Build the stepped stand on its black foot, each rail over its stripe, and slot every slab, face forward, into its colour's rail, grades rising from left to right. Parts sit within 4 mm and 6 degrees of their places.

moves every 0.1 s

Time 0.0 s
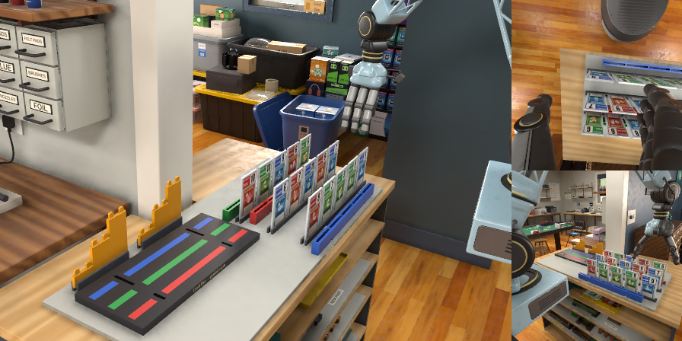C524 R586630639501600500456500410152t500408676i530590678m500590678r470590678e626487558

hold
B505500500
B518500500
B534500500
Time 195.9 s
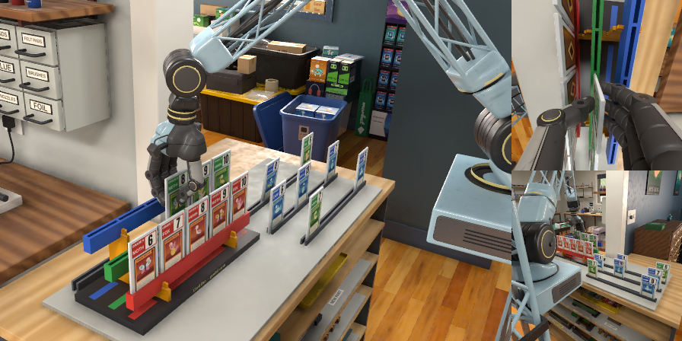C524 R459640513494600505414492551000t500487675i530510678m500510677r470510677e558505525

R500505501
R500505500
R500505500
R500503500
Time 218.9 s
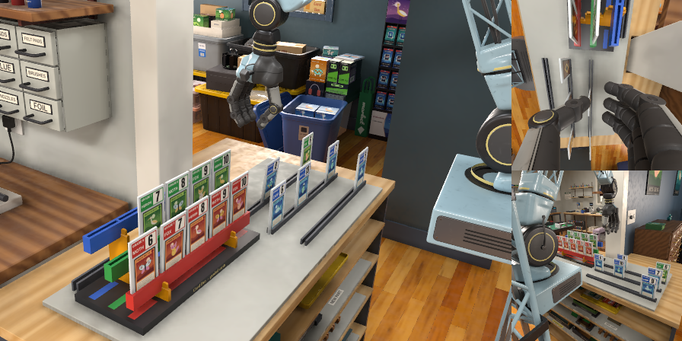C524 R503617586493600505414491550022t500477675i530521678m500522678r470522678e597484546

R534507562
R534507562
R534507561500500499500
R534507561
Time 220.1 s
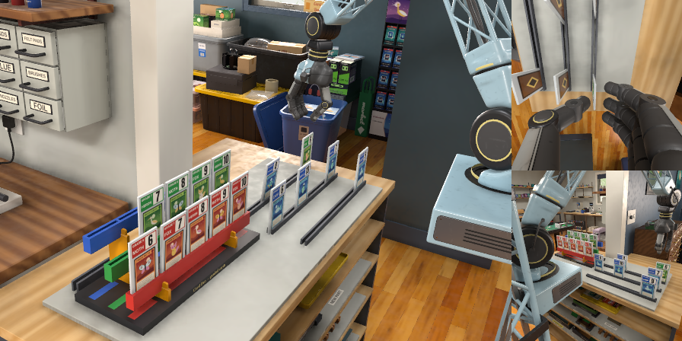C524 R546637660494600503414493550022t500477675i530521678m500522678r470522678e605495581

R512536522
R505527508
R500516500
R499508499
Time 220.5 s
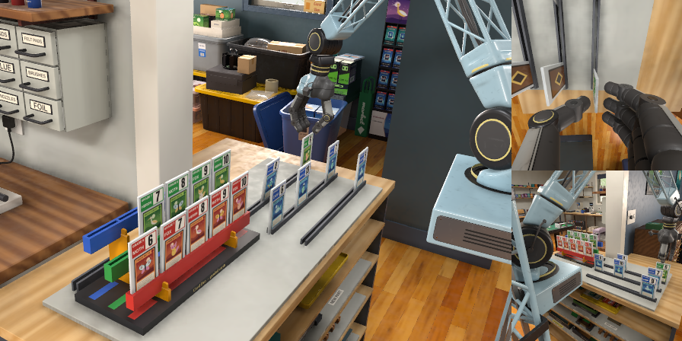C524 R548647663494600503414493550022t500477675i530521678m500522678r470522678e603501589

hold
hold
hold
R500500499500500499500
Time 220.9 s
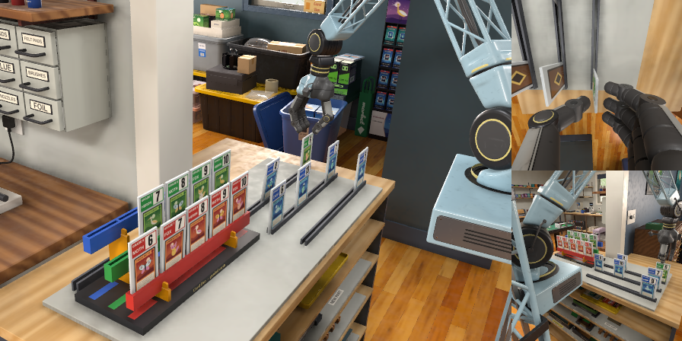C524 R548647663494600504414493550022t500477675i530521678m500522678r470522678e603501589

hold
hold
hold
hold
R500511500500499500500
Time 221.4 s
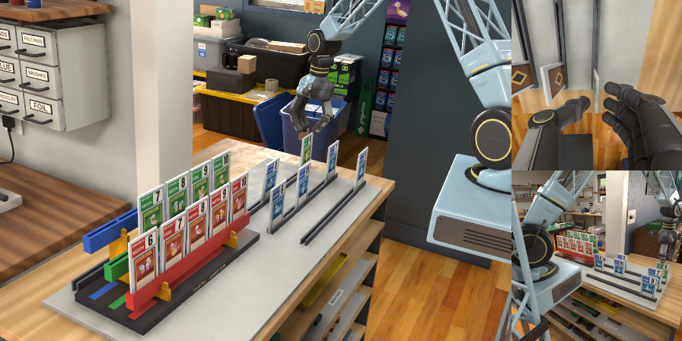C524 R548647663494600504414493550022t500477675i530521678m500522678r470522678e603501589

R499523501i500498500m500499500r500499500
R499536501t500504500i500495500m500496500r500495500
R500541501
R501536499i500497500m500496500
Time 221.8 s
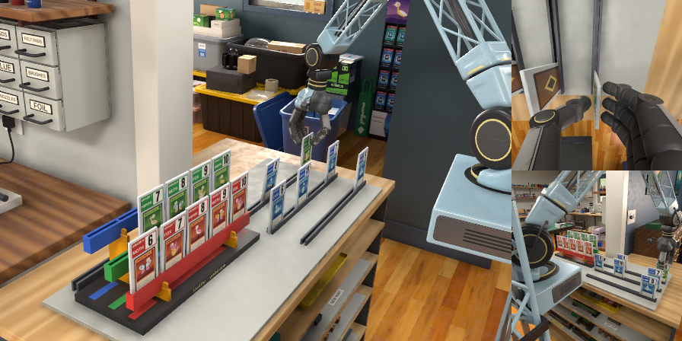C524 R548661664495600503413494549017t500479675i530518678m500519678r470518678e599507595

R500525499m500499500
R500512499t500511496i500493498m500494498r500494498
R500504500t500501500i500497500m500498500r500497500
Rt500502501i500496500m500497500r500496500
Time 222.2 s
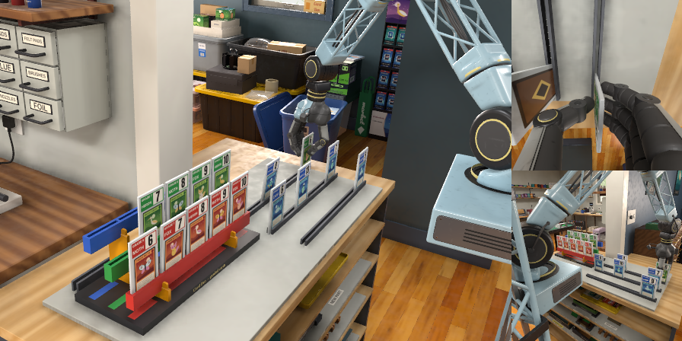C524 R548668663494600504413493549007t500485674i530513677m500515677r470514677e597511598

Rt500500502i500497501m500498501r500497501
Rt500502501i500496500m500497500r500496500
Rt500504500i500495500m500496500r500496500
Rt500499500i500499500m500496500r500499500
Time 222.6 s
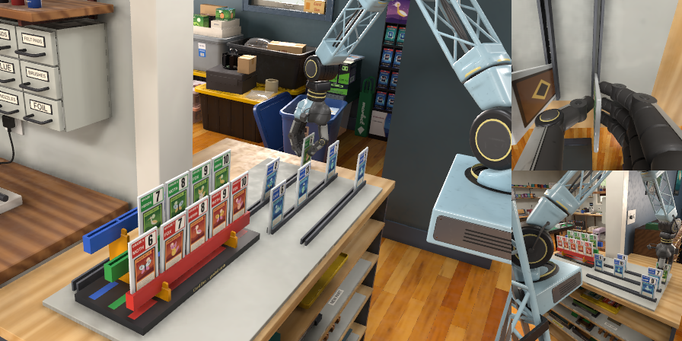C524 R548667664494600504413493549005t500484676i530511678m500512678r470511678e597511598

Rm500496501
Ri500501500m500496501r500501500
Rt500507498i500496499m500498499r500497499
Rt500519492i500490496m500493496r500490496
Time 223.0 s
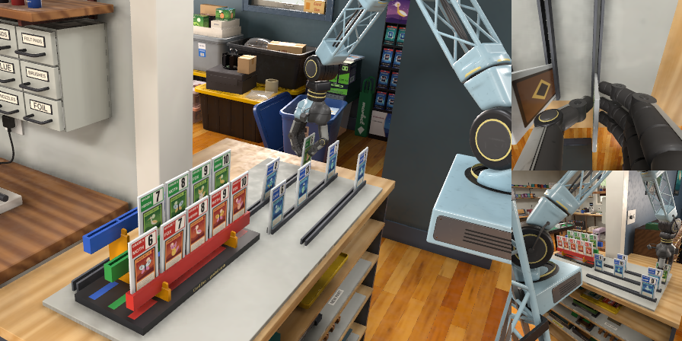C524 R548667664494600504413493549003t500483676i530510678m500510679r470511678e597511598

Rt500528486i500484493m500487493r500485493
Rt500529484i500484492m500485492r500484492
Ri500483492m500484493r500484493
hold
Rm500485493
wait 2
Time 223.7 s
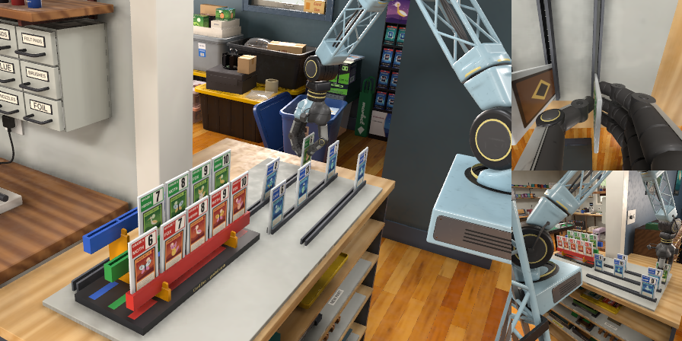C524 R548667664494600504413493549000t500486675i530509678m500509678r470509677e597511598

R500488499
R500475498
R497459492
R492448485
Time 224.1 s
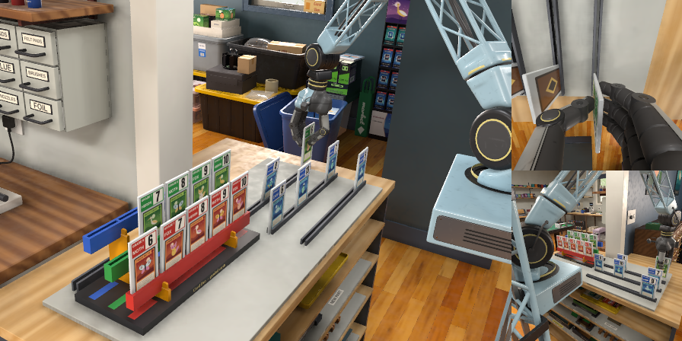C524 R547655662494600504413493549000t500487675i530509678m500509678r470510678e600506594

R485444474
R480447463
R475454455
R472460450
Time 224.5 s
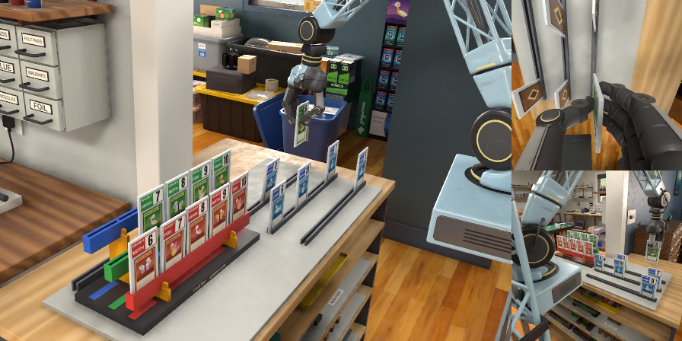C524 R538634646494600504413493549000t500487675i530509678m500509678r470510678e602493577

R471465447
R470469445
R469473444499500501500
R468475444
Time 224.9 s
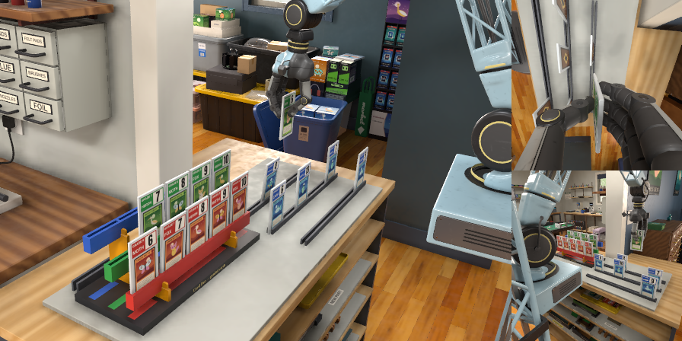C524 R524621623493600504413492549000t500487675i530509678m500509678r470510678e603486561

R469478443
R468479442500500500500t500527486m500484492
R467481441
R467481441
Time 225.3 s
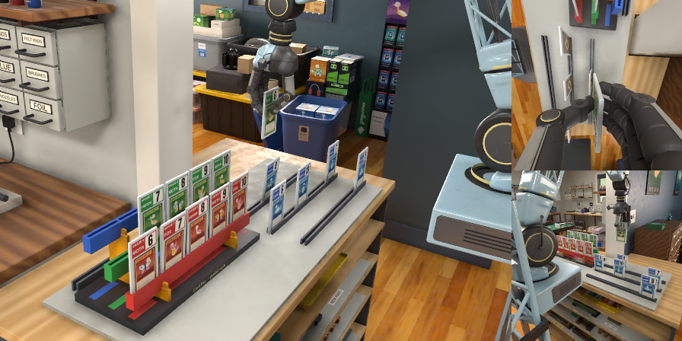C524 R510612599493600505413492549000t500487675i530509678m500509678r470510678e602483549

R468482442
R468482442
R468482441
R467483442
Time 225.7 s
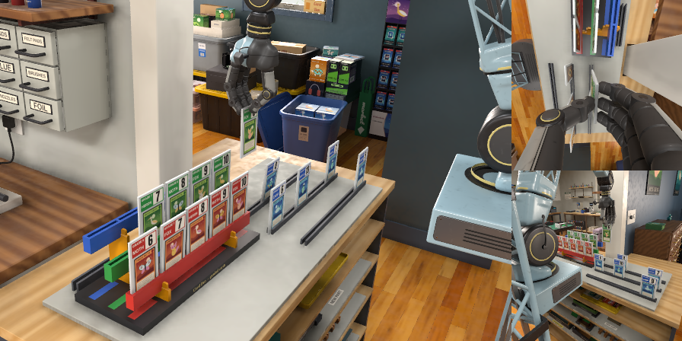C524 R496605574494600505413492549000t500492673i530503675m500509677r470503675e600482541

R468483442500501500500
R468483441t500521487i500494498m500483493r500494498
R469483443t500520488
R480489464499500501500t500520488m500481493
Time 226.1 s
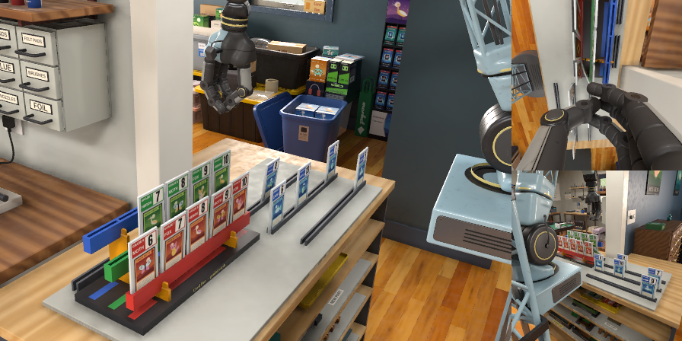C524 R482598551494600505414492550000t500495672i530492671m500512678r470493671e594483535

Rr500499500
R500500501t500520488
hold
R500500500t500514492i500502502m500484495r500502502
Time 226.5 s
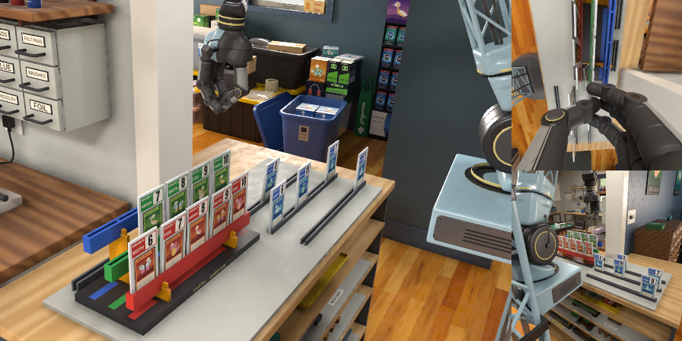C524 R481598550493600505414492550000t500496672i530492671m500512678r470493671e593484535

Rt500509494i500505503m500487496r500505503
R501500501t500503497i500507504m500490497r500507504
Rt500499499i500508504m500493498r500507503
Rt500496500i500510503m500498499r500509503
